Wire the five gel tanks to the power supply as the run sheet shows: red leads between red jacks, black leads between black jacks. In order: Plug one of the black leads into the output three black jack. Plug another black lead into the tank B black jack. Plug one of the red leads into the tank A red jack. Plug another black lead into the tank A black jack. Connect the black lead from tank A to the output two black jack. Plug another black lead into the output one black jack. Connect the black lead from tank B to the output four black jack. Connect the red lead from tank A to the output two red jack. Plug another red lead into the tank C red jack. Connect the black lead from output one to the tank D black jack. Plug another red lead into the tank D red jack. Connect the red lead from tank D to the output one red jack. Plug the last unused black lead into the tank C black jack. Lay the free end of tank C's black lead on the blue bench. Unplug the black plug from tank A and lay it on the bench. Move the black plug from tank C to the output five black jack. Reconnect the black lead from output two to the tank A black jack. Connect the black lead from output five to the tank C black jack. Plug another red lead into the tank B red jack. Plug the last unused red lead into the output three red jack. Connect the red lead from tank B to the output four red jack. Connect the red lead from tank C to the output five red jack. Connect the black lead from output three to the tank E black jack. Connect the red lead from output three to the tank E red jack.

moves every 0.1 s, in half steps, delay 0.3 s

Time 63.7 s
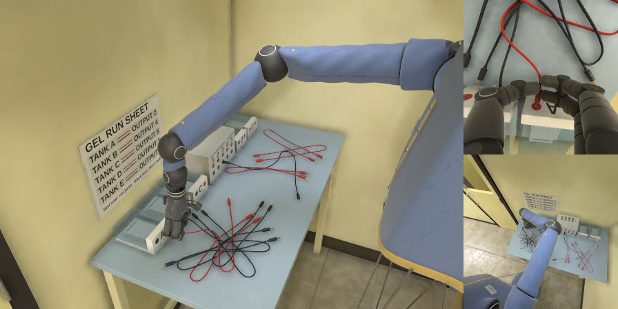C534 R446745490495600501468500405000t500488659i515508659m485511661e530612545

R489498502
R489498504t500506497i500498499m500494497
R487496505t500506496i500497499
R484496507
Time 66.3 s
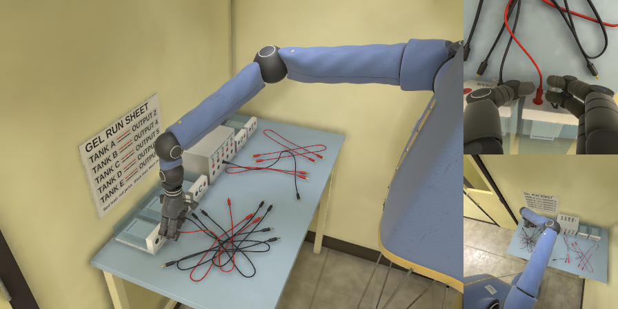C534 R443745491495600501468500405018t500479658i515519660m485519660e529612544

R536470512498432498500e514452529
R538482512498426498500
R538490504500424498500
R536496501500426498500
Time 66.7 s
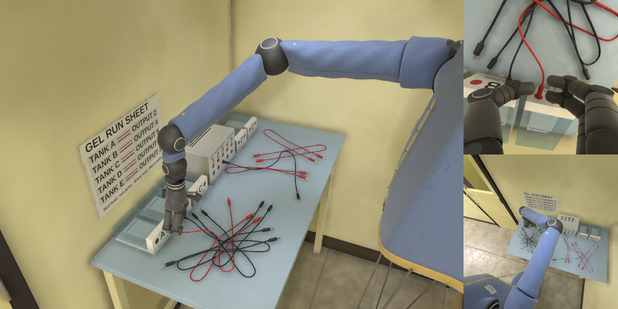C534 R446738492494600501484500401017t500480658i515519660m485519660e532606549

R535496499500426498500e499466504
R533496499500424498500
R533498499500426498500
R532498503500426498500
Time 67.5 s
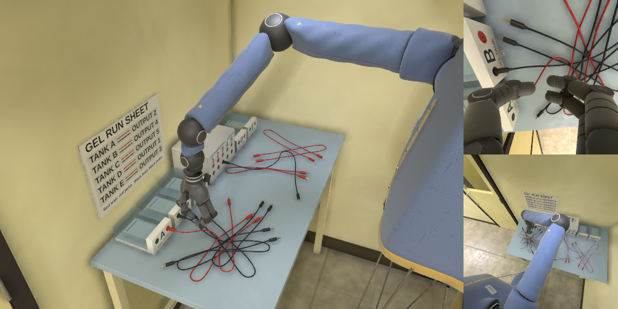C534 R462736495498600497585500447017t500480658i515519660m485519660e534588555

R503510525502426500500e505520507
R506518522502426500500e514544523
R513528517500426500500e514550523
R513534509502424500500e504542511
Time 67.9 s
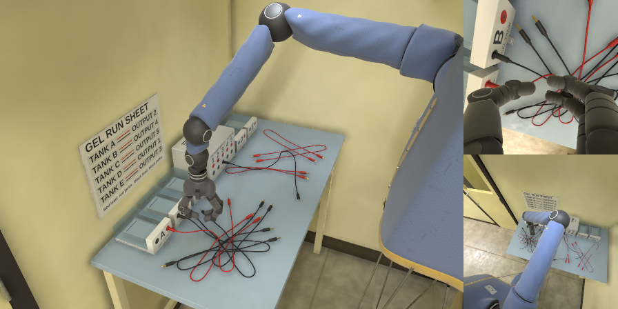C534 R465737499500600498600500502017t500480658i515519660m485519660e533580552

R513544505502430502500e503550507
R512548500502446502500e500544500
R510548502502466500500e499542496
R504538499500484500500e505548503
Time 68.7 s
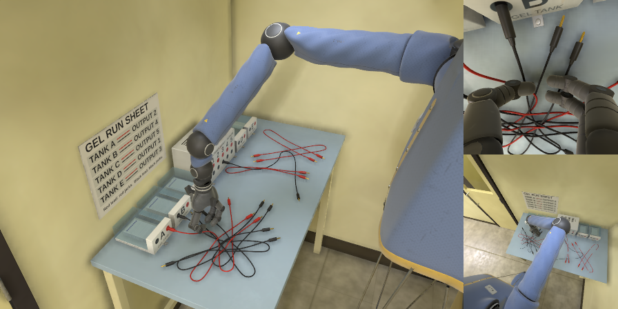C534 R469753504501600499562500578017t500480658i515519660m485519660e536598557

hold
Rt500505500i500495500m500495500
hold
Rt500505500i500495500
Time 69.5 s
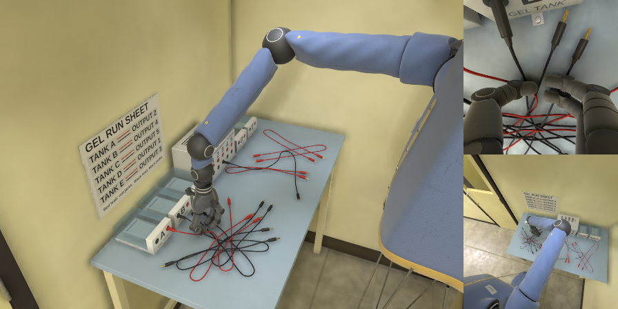C534 R469755504500600499562501578009t500483659i515515660m485515660e537601558

Rt500505499i500495500m500495500
R508498500502500500500t500505500i500495500m500495500
R522498502t500505500i500495500m500495500
R538500504t500505500
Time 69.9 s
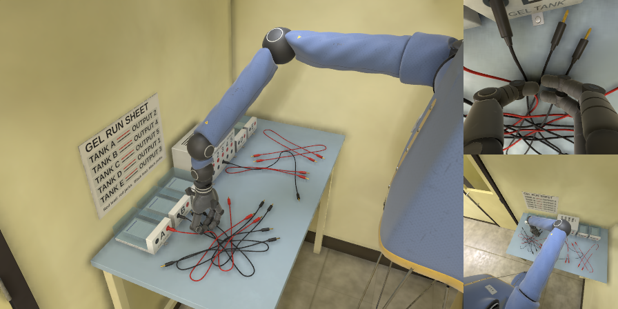C534 R469755504500600499562501578000t500487659i515509660m485509660e537601558

R554500505502500500500t500502499i500498499m500499500
R560500506t500504497i500496497m500497498
R550500506t500506496i500494496m500496497
R534500503m500495497
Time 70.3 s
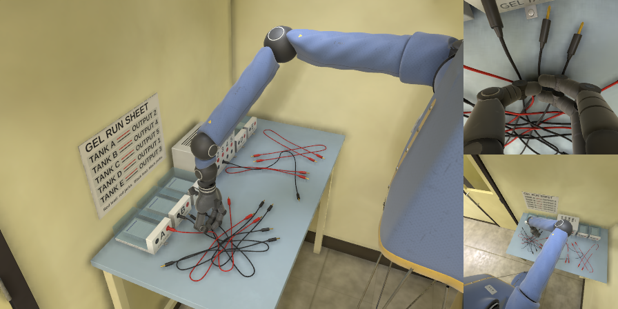C534 R473755505500600499562501578000t500490660i515505661m485504660e539601561

R516498499
hold
hold
hold
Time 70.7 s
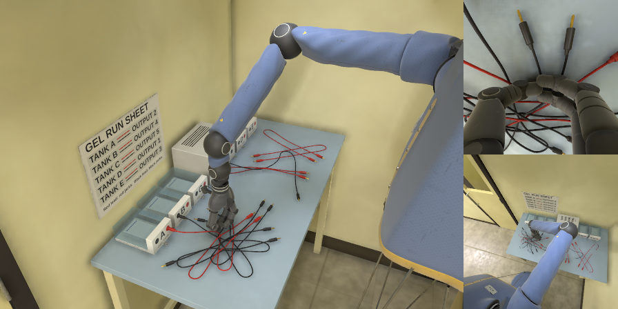C534 R484755507499600500563500578000t500492658i515502659m485503659e544600566

Rm500496498
Rt500500498i500502500m500501499
Rt500493500i500511501m500509500
Rt500488502i500514501m500514501
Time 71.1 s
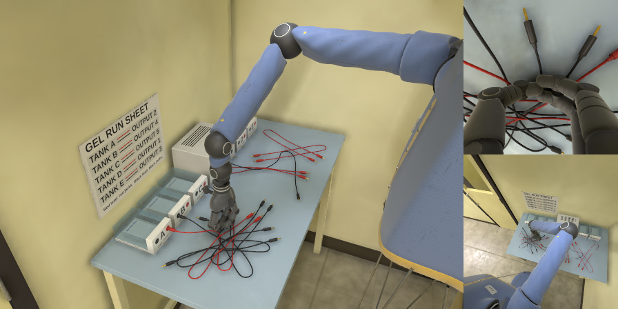C534 R484755507500600500563500578000t500492658i515502659m485503659e544600567

Rt500489502i500515501m500514501
Rt500492501
Rt500494500
Rt500495500
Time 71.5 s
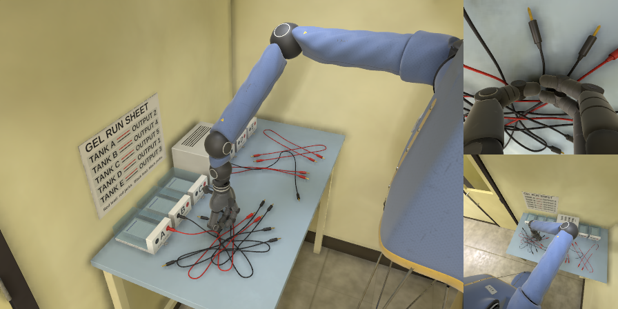C534 R484755507500600500563500578001t500486658i515510659m485510659e544600567

R501496496
R501484496e510508510
R500470498e520516521
R500464500502500500500t500501500e515506515
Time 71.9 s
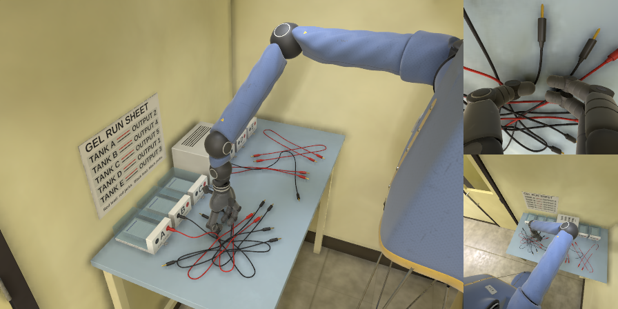C534 R484755507500600500563500578018t500479658i515519660m485519660e544600567

R500466498t500502500e507490507
R501480496t500503500e502490502
R501494496
hold
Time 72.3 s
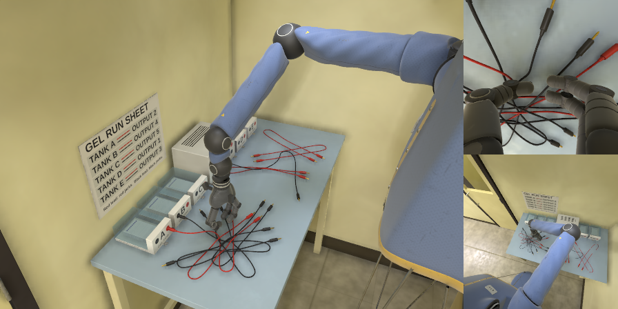C534 R484750507500600500562500578020t500477658i515519660m485519660e547601570

hold
R500484508500512500500
R501470516500530500500
R501472516500550500500
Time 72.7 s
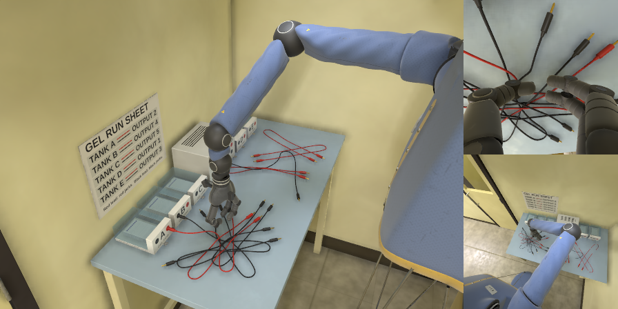C534 R484748507500600501562500578017t500480658i515519660m485519660e547599570

R500480510500566500500
R500484508500576500500
R500486508500576498500
R500486508500574498500e513520509
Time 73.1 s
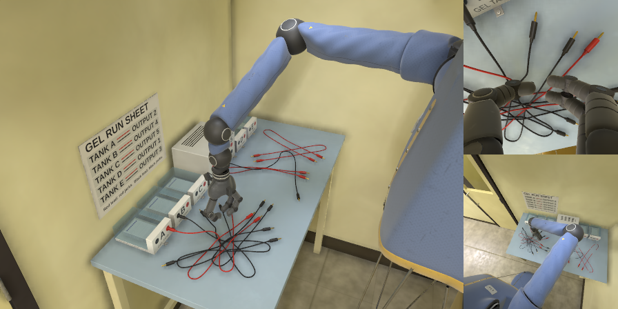C534 R484743510500600500578500562017t500480658i515519660m485519660e551599573

R498486508502576500500e516518511
R500490508502576500500e516522511
R500492508500576500500e516522511
R500490510500576500500
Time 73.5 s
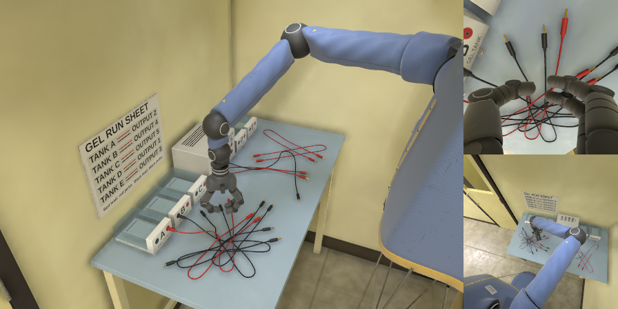C534 R484740512500600500600500509017t500480658i515519660m485519660e555603576

R500492510500574498500
R500492508500574500500
R500492510502576500500
R502496511502576500500e513520507
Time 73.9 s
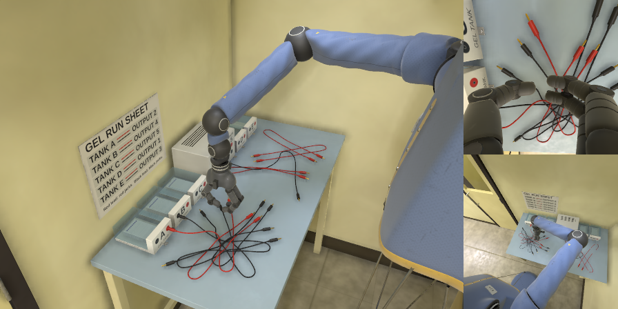C534 R484738515500600500587500451017t500480658i515519660m485519660e559607579

R500496510500576500500e513518507
R500496510500576500500
R500500510500576500500e505506503
R500502510500574500500e500490502
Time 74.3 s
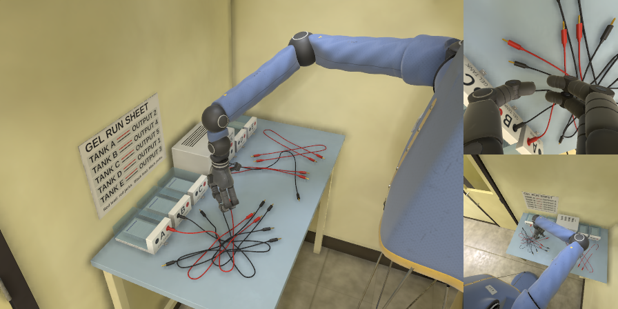C534 R484738518500600500545500411017t500480658i515519660m485519660e562612581

R498500510500576500500e504500503
R500504510500576500500
R502506511500576500500
R502510511500576500500e502506500
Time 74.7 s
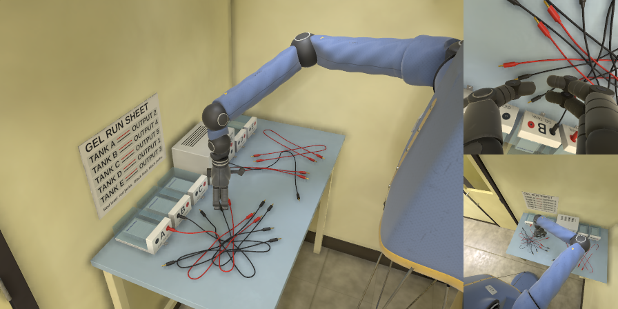C534 R483738521500600500488500401017t500480658i515519660m485519660e564613582

R500510508502574500500e498494500
R499512506502576500500e502514498
R500518508500572500500e510532500
R500524508500548500500
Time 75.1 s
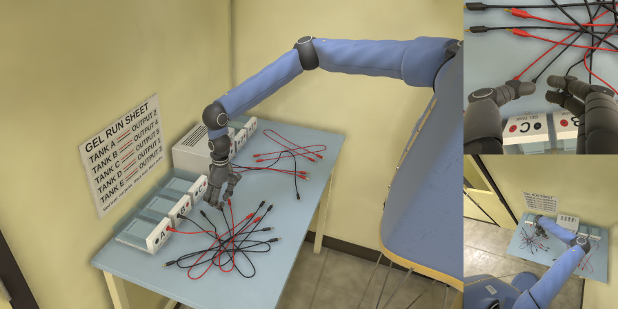C534 R484740524500600499435500424017t500480658i515519660m485519660e566616583

R501526506500522500500
R502516502
R502504498
hold
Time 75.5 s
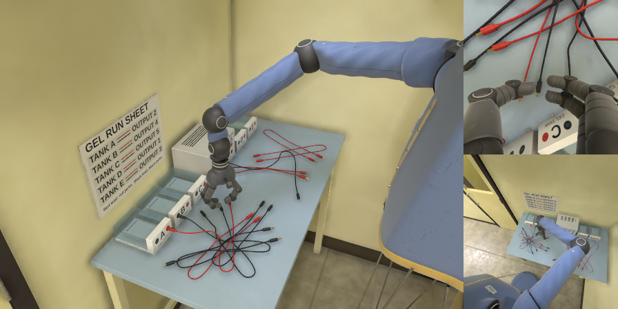C534 R483744526500600500406500465017t500480658i515519660m485519660e567620583

hold
hold
R500518498
R498536498500502500500
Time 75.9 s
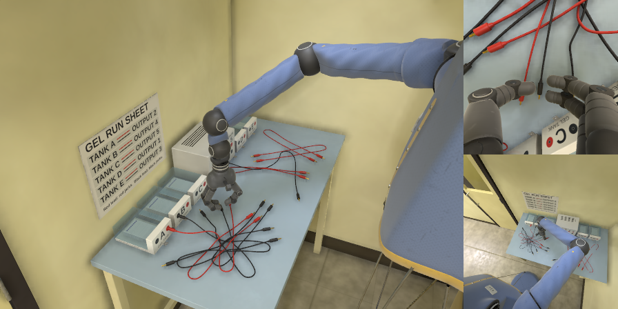C534 R483747527500600500405500467017t500480658i515519660m485519660e567622583

R500536498
R500528498
R501516496
hold
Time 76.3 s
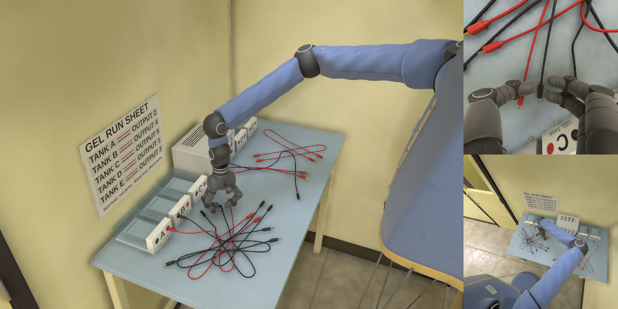C534 R483751527500600500405500468017t500480658i515519660m485519660e567625582

hold
hold
hold
Rt500503500i500497500m500497500
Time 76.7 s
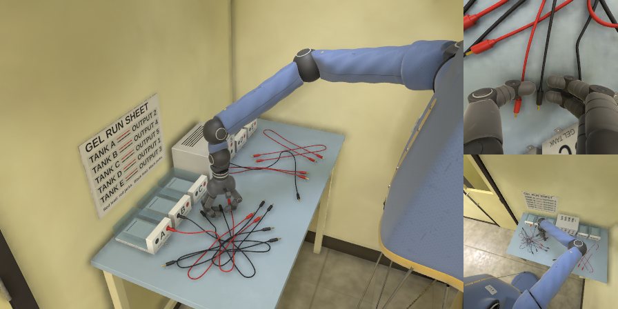C534 R483756527500600500405500468017t500480658i515519660m485519660e567627581

Rt500504500i500495500m500495500
Rt500504500
Rt500504500i500495500m500495500
Rt500503500i500495500m500495500
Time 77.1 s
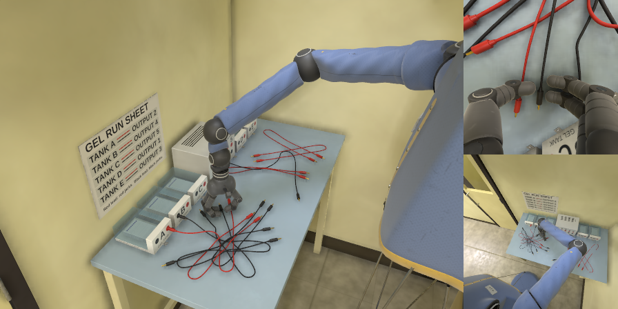C534 R483756527500600500405500468016t500480658i515519660m485519660e567627581

Rt500503500i500495500m500495500
Rt500504500i500495500m500500501
Rt500499500i500495500m500501500
Ri500495500
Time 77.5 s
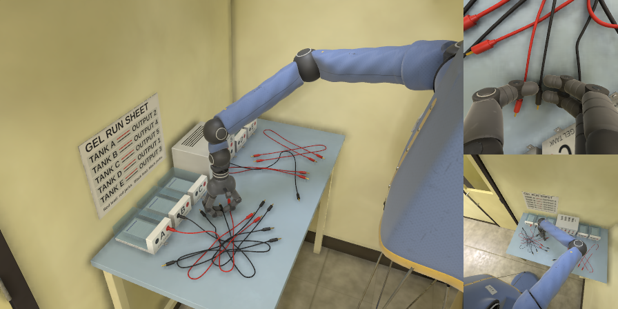C534 R483755527500600500405500468005t500485659i515513660m485513660e567627581

Ri500495500
Rt500501499i500500499m500499499
Rt500504499i500499499m500497499
R500496498
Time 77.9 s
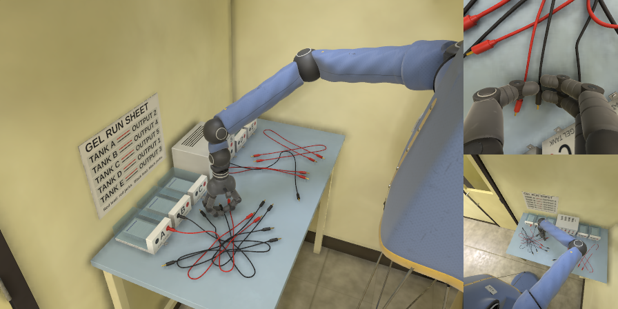C534 R483755527500600500405500468003t500485659i515507660m485513660e567627581

R500484498t500503499
R500468498i500498499
R501458496t500503499e497476505
R503458496m500497499e497474505
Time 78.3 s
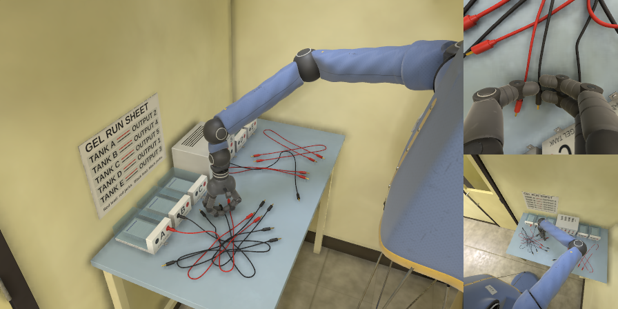C534 R483755527500600500405500468001t500486659i515507660m485512660e567627581

R502472498
Rt500503498i500497498
R500498498
hold
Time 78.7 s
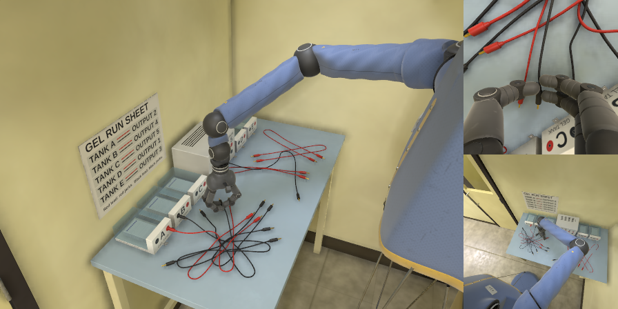C534 R483748526500600500405500468000t500487659i515507660m485512660e567622583

hold
Rt500503498m500496498
hold
R497488493
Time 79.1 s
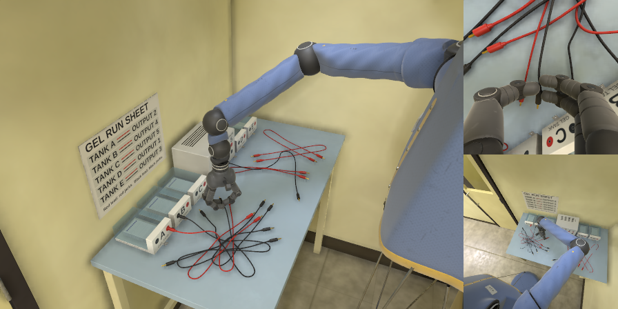C534 R483747527500600500405500468000t500487658i515507660m485512660e567622583

R491466484t500504498
R484444470502496500500
R474426450502486500500i500497498
R463420429502474500500
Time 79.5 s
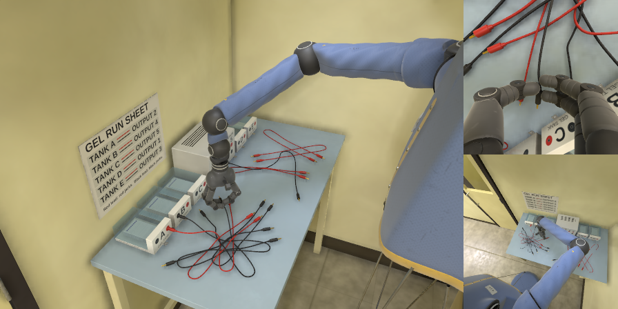C534 R483745526500600500405500468000t500487658i515507660m485512660e567621583

R455428409502462498500i500496498e429456449
R448446397502454498500t500504498m500496498e418444434
R441470392502448500500t500505498m500495498e405420415
R435492397502446500500t500505497i500496498e406426403
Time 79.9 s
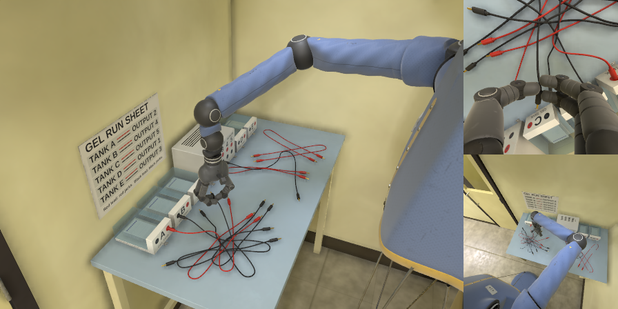C534 R476730514499600501411500454000t500487658i515506660m485512660e559614579

R430518404502448500500e420476402
R428540412500450502500t500505497i500496498m500495497e432516404
R431552420499458504500e443536409
R436556432499470504500e454552415
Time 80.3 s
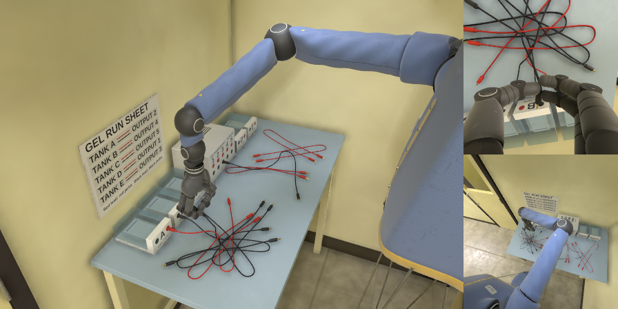C534 R462726491499600502436501423000t500488658i515506660m485511661e539599560

R453558450500482502500
R466552466
R474538487
R482524500
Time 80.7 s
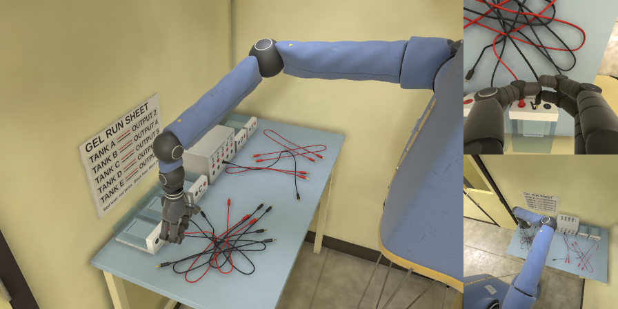C534 R447738475498600501460501408000t500488658i515505660m485511660e525605539

R491512502
hold
R500498498502500502500
R500496498
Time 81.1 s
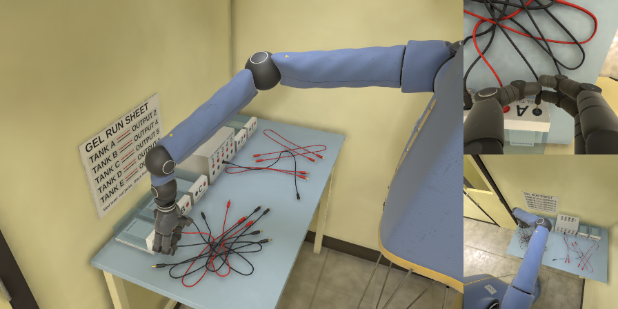C534 R441746473498600501461500408000t500488658i515505660m485511660e522612531

hold
hold
hold
R498498500500496500500
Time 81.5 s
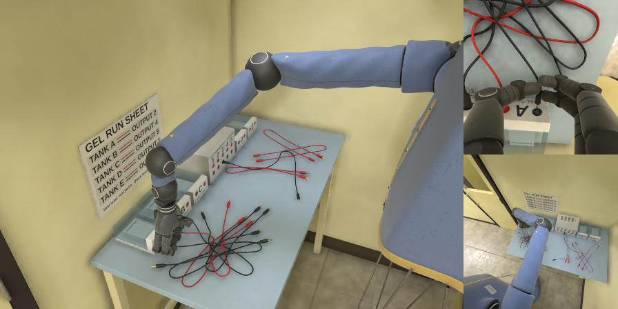C534 R441746473497600502461500408000t500488658i515505660m485511660e522612531

R496498501500492502500
R493496503500494502500
R491496502
R489498502
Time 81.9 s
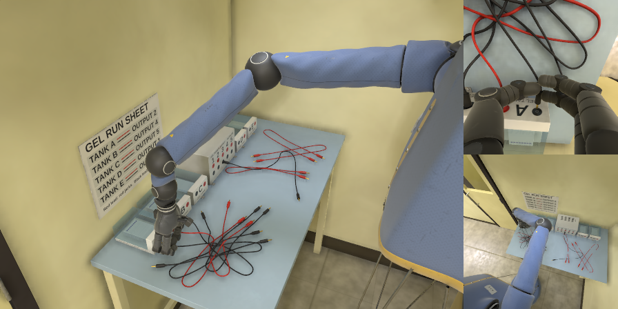C534 R441746473497600502463500407000t500488658i515505660m485511660e522612531

R489498502
R491498502
R491498502
R489498504
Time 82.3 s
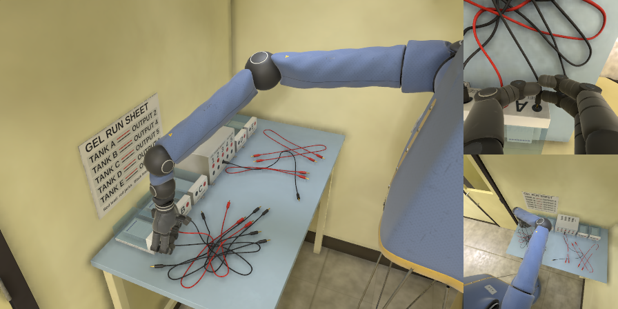C534 R439746474496600501465500406000t500488658i515505660m485511660e522612530

R487496505
R487496505
R485496505
R482496507
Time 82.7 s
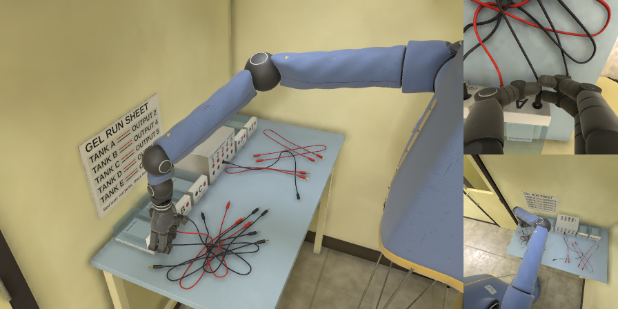C534 R437746475496600501465500406000t500488658i515505660m485511660e521612529

R484498507
R489496506t500504498i500498499m500496498
R493496505t500503499m500497499
R498496502i500499499
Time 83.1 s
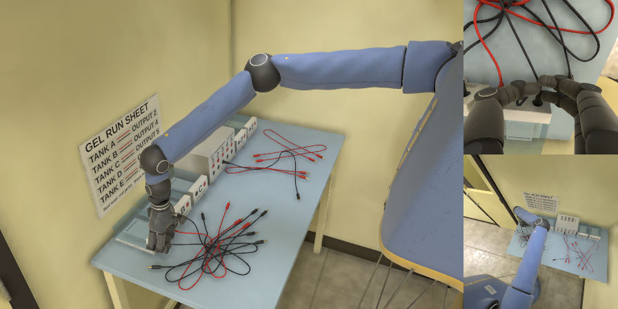C534 R436746475496600501465500406000t500488658i515505659m485511660e521613528

R500496500
R500496500
hold
hold
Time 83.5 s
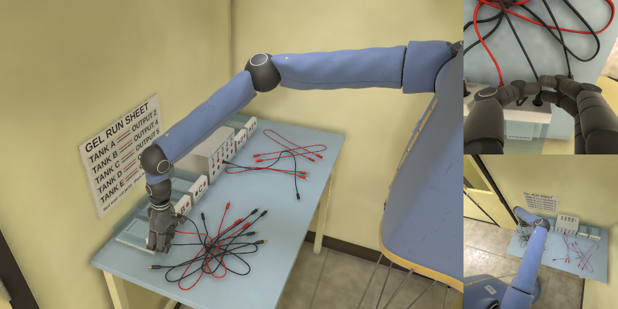C534 R436746476496600501465500406000t500488658i515505660m485511660e521613528

R503496496
hold
R500498498
hold
hold
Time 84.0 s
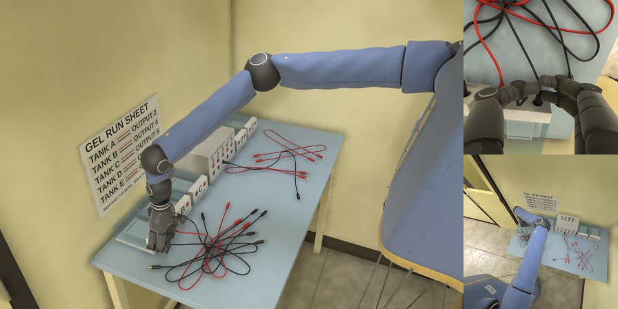C534 R436746475496600501465500406000t500488659i515505660m485512661e521613529

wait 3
Ri500498499
Rt500501499i500500499m500498499
Rt500497499i500507500m500502499
Rt500493500i500512500m500506499
Rt500493501i500512501m500507500
Rt500494501
Rt500497500
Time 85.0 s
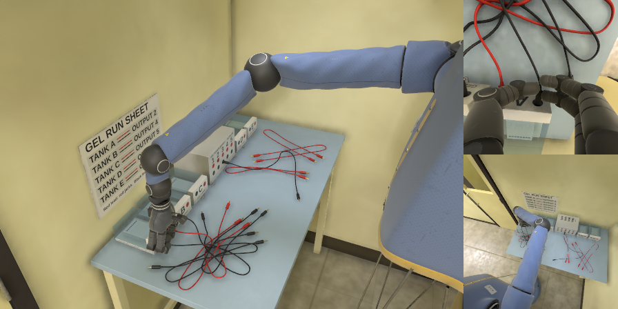C534 R436746475496600501465500406002t500486658i515509659m485513660e521613529

Rt500499500m500501500
R503496496
R504480499
R508458502500498500500
R523452515500478500500
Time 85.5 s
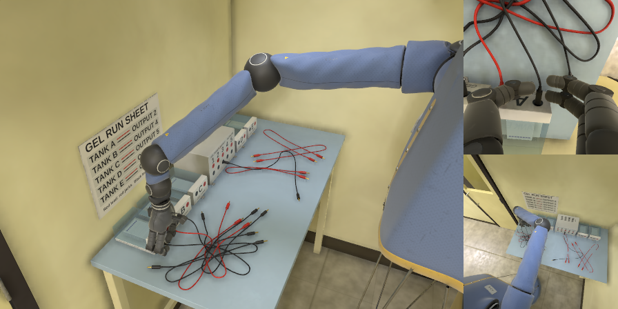C534 R436746476496600501465500406017t500479659i515519660m485519660e521613529

R543458529500450498500
R554470534500434498500e521448549
R556484526500426498500
R556494518500424498500
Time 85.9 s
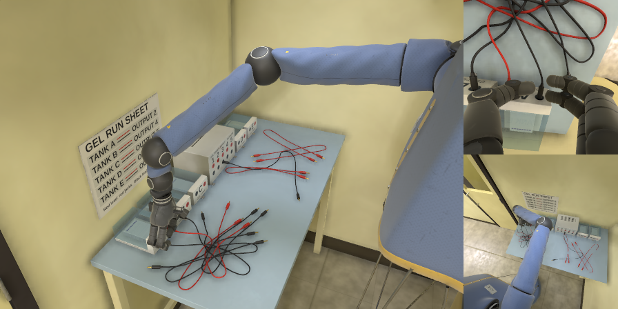C534 R438739477495600501472500404017t500479659i515519660m485519660e523607534

R552498515501424496500
R546498514501424496500e507462518
R543498517500424498500e507458514
R538496524500424498500e509464514
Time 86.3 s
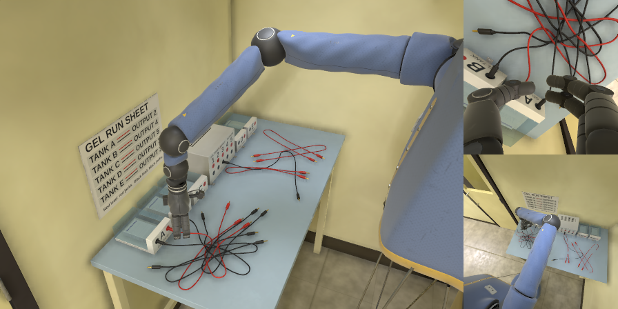C534 R450735483496600500527501404017t500479659i515519660m485519660e528596544

R534496532500424498500e507464507
R525500538500424498500e505464505
R512496543500424498500e504466503
R507504546500424498500e501470496
